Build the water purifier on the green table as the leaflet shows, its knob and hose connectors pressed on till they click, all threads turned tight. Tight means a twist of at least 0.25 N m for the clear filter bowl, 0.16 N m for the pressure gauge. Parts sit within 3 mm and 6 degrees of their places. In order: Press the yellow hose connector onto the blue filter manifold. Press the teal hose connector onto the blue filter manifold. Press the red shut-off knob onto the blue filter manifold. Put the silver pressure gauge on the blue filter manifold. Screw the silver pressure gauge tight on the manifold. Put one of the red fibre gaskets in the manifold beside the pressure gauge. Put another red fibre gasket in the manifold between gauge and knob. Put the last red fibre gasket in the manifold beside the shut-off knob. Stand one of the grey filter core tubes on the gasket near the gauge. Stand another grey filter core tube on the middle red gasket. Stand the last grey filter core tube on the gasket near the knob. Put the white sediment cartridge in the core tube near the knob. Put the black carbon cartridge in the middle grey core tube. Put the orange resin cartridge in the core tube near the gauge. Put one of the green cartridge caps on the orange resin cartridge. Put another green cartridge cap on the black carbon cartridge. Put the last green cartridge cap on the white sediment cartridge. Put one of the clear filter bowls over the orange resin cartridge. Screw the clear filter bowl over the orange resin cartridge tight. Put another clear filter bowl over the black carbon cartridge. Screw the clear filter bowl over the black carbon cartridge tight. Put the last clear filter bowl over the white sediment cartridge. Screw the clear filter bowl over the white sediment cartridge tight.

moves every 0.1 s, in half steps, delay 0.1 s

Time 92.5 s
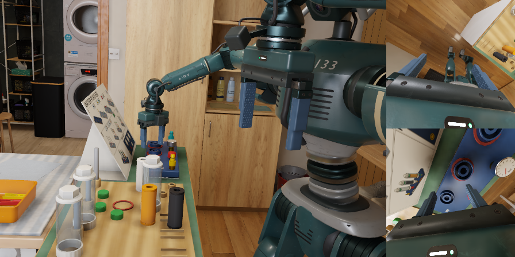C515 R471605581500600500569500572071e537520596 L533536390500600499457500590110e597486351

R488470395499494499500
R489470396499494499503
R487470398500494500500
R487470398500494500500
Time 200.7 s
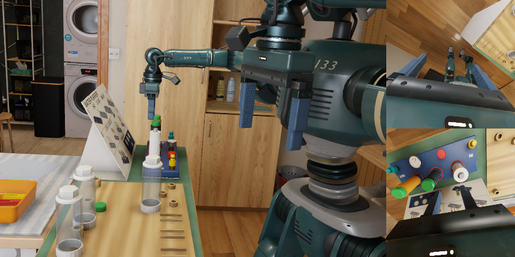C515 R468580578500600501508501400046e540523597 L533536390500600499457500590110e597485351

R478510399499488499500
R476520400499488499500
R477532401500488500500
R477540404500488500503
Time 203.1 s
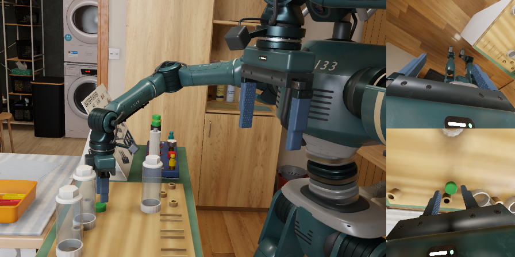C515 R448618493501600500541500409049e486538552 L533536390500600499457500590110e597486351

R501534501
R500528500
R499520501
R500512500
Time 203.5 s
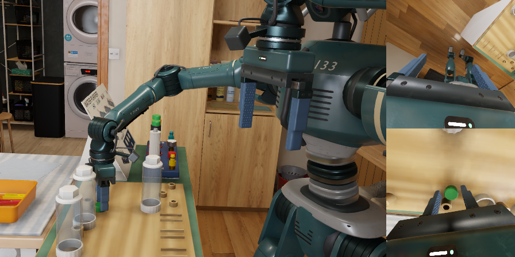C515 R448624493501600501541500409049e486541551 L533536390500600499457500590110e597486351

R500504500
hold
R500498500500500500479
hold
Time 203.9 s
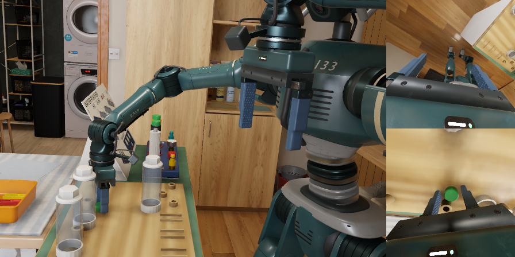C515 R448624493501600500541500409043e486541551 L533536390500600499457500590110e597486351

R500500500
hold
hold
hold
R501486501500500500493
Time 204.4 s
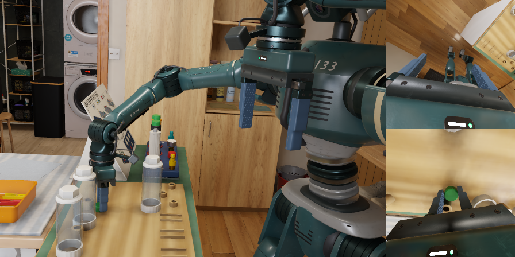C515 R448624493501600500541500409033e486541551 L533536390500600499457500590110e597486351

R503470506500500500504
R506452522
R512444540
R520444566500498500500
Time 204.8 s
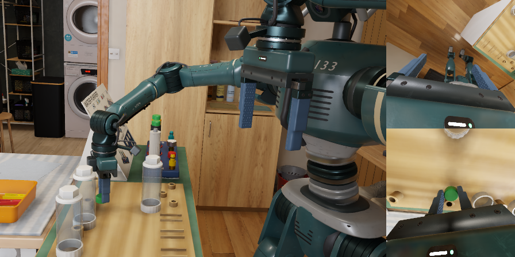C515 R450614499500600500542500409033e488537557 L533536390500600499457500590110e597486351

R528452583
R530456592500498500500
R531456593501496499500
R530456595500496497500
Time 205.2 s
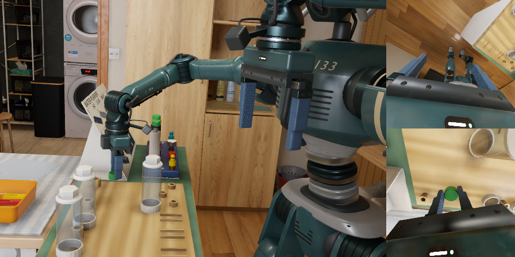C515 R456605517500600500543500410033e499531574 L533536390500600499457500590110e597486351

R531456593
R531456593500498500500
R531456593500496500500
R531456593
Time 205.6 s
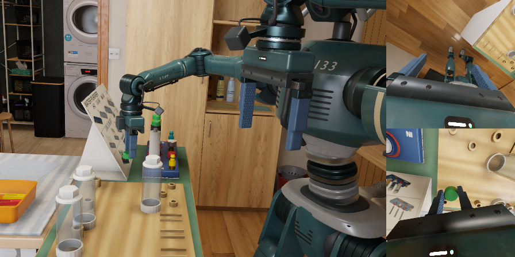C515 R462596536500600500545500411033e515526587 L533536390500600499457500590110e597486351

R531456593501496499500
R529456593
R529458593500498500500
R530462595500498500500
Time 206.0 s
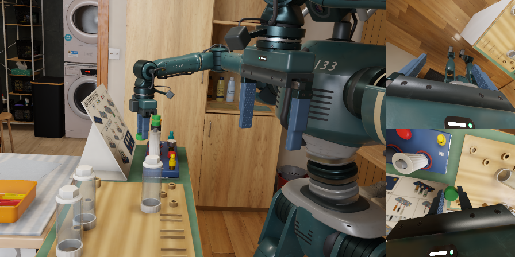C515 R469586556500600500547500412033e532523595 L533536390500600499457500590110e597486351

R530466595500496500500e573496520
R529480588e562504514
R525496575e548500508
R517508555501500499500
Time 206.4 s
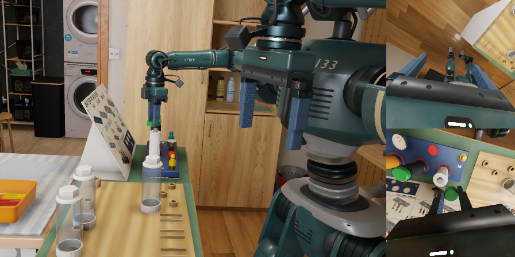C515 R475582575500600499549499413033e546522598 L533536390500600499457500590110e597485351

R511512533
R505508514
R501504504
hold
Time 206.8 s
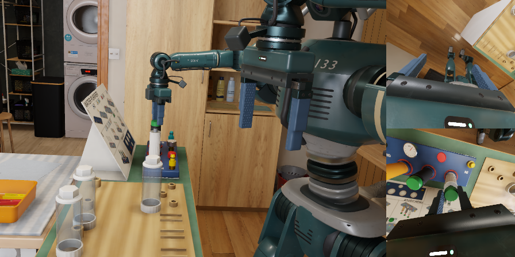C515 R476583579501600500549499413033e548522598 L533536390500600499457500590110e597485351

hold
R499508499
R499514499
R500516500
R500512500
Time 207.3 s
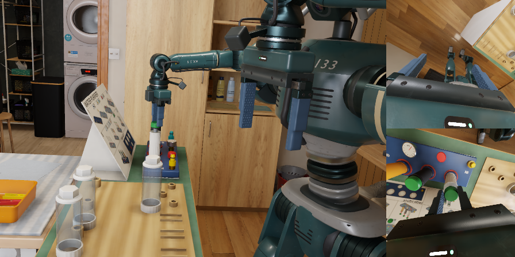C515 R476585579501600500549499413033e548522598 L533536390500600499457500590110e597485351

R500512500
R500514500
R500514500
R500510500
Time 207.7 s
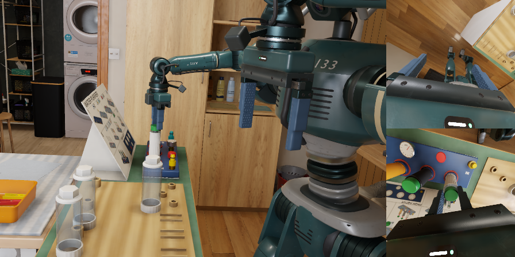C515 R476589579501600500549499413033e547522598 L533536390500600499457500590110e597485351

R500506500
hold
hold
R500502500500500500512
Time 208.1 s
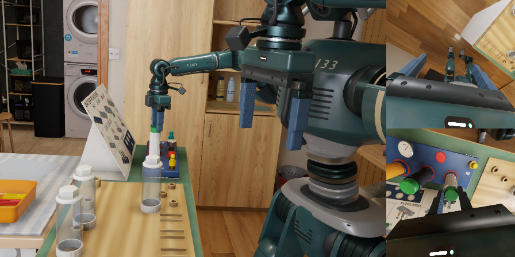C515 R476589579501600500549500413034e547522598 L533536390500600499457500590110e597485351

hold
hold
hold
R500498500
R500486497500498500500
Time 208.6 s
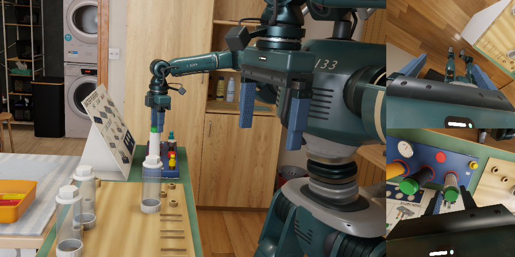C515 R476589579501600500549500413045e547522598 L533536390500600499457500590110e597485351

R500472489500496500500
R501462469500488500500
R504460448500480500500e492508500
R504470431500472500500
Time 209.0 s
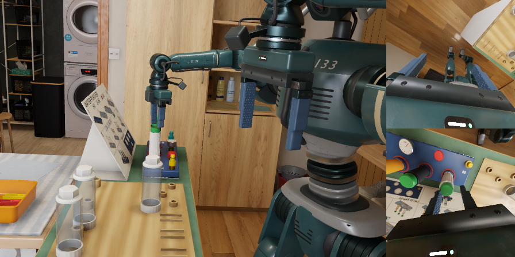C515 R477581571500600500558500419045e547522598 L533536390500600499457500590110e597485351

R505484422500468500507
R505496420499464499500
R505500422499464499511
R506500427500464500500
